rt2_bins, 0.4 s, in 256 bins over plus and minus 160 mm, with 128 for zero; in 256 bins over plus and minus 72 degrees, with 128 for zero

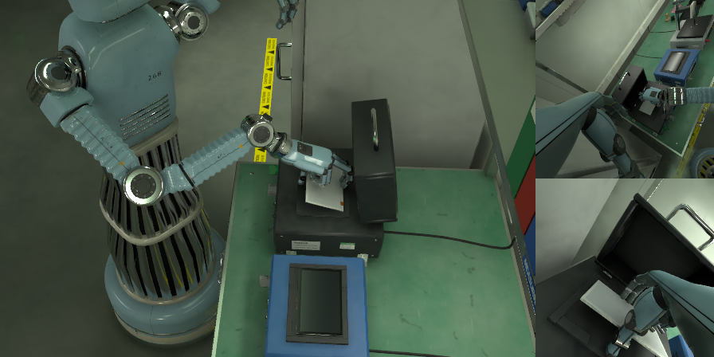R 511 250 933, 0 0 -100, 71 70 0, 90, tips 16 35 130, 25 140 128, 7 143 128, -10 65 58, -22 63 51. L 269 258 1332, -40 -15 -91, -85 -31 42, 108, tips 16 -23 126, 25 -155 127, 6 -155 127, -11 -156 122, -28 -156 103. Camera 1215 -524 2115, -51 43 -75, 66 75 -2

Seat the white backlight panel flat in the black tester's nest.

0 129 128 128 129 127 128 44 128 121 127 128 134 127 128 135 129 128 128 128 128 128 128 128 128 128 128 128 128 0 128 128 128 128 128 128 128 128 128 128 128 128 128 128 128
